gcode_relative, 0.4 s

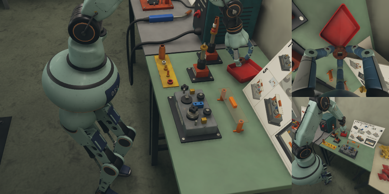R 570 196 103, 34 10 -94, 80 -56 22, 34, tips 0 -25 146, 21 12 146, -23 12 146. Base. Camera 505 -887 828, -23 70 -68, 95 31 0

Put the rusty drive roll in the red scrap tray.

G91 G1 X27.1 Y40.1 Z-11.8 A2.8 B0.2 C-3.7 S19.5
M100 (middle) -0.1 1.5 0.8
